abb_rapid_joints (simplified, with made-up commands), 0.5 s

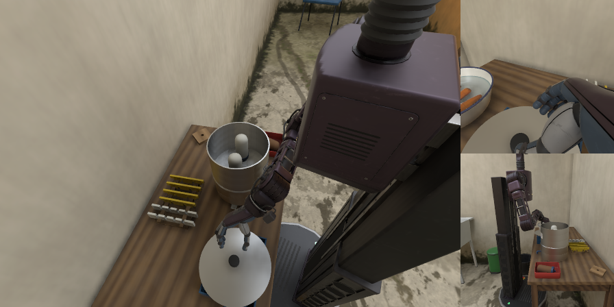R joints 17 13 -90 115 -14 -59 93, 197 204 188, -22 59 -78, 94 34 0, 50, tips 13 8 104, 18 71 106, 4 70 105, -10 71 102, -23 73 92. Torso joints 838. Base. Camera 70 342 810, 37 -52 -77, -87 -49 -8
MoveAbsJ [16.6,12.9,-90.4,115.1,-13.5,-59.2,92.9], v10, fine, tool0;
g_MoveTo 49.9;
Set_thumb [12.8,8.0,104.5];
Set_index [17.8,70.7,105.5];
Set_middle [3.6,70.4,105.1];
Set_ring [-10.2,71.4,102.3];
Set_little [-22.8,72.7,91.9];
Set_torso [837.7];
Set_base [0.0,0.0,0.0];

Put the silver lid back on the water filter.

MoveAbsJ [14.5,12.3,-90.3,113.0,-16.8,-58.2,94.2], v20, fine, tool0;
g_MoveTo 50.6;
Set_thumb [12.9,7.4,104.5];
Set_index [17.9,70.6,105.6];
Set_middle [3.5,69.8,105.6];
Set_ring [-10.3,71.5,102.3];
Set_little [-23.0,73.2,91.7];
